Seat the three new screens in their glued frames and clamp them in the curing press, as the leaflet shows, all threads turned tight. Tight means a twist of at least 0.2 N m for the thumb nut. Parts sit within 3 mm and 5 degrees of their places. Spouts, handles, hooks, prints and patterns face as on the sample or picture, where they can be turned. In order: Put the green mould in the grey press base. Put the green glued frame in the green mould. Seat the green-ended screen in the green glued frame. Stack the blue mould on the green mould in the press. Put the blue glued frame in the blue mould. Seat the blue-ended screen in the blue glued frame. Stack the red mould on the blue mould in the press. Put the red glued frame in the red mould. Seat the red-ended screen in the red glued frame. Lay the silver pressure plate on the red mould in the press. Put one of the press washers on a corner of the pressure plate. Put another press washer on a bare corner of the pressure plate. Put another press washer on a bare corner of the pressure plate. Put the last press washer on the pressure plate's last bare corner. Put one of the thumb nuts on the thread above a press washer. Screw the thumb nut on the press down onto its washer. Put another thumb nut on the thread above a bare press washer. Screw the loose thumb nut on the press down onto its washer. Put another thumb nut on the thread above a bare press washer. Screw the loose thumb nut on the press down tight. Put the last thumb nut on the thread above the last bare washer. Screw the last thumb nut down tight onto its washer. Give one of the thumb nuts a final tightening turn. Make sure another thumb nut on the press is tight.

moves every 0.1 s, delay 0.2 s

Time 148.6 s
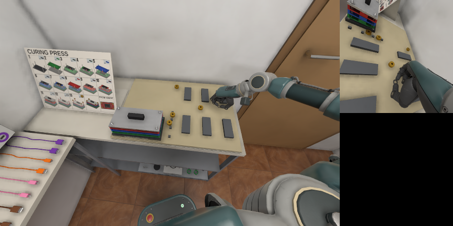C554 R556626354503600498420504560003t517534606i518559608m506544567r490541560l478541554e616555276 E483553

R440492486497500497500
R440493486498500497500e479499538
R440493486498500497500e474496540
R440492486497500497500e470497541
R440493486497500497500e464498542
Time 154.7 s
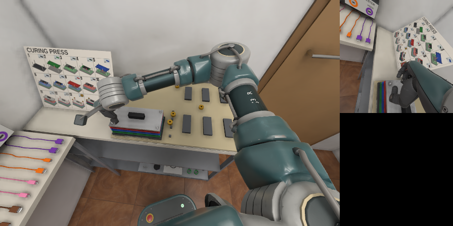C554 R439614327501600499420502560014t517527606i517568608m506543574r490540566l478539559e538555330 E483553

hold
Rt500499502i499501503m500500502
Rt501493510i499510512m499501514
Rt502479517i501524517m499513535
Rt501469515i505532512m499544546
Rt498471507m500554535
Ri504510500m501544515
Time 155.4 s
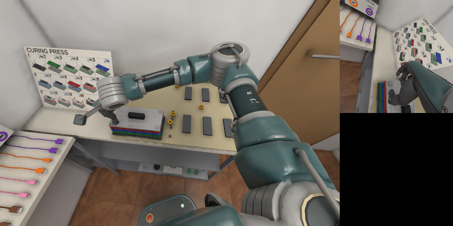C554 R438614327501600499420502560054t519507623i518593625m505557611r490540566l479540560e538554330 E483553

R500499499t497492498i503504499m501525502
Rm501512499
hold
hold
hold
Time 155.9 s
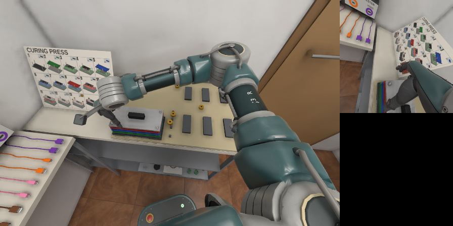C554 R439614327501600499420502560096t515488623i523604625m506605625r490540566l479540560e539554330 E483553

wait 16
R500493499t500509501i500496500m500495500
R502486499501496500500t500515501i500491500m500489500
R512483500502483499500t500516501i500490500m500487500
R522484502504471498500t500514501i501493499m500487501e533483497
R529491504505465499500t499514500i501492499m500487500
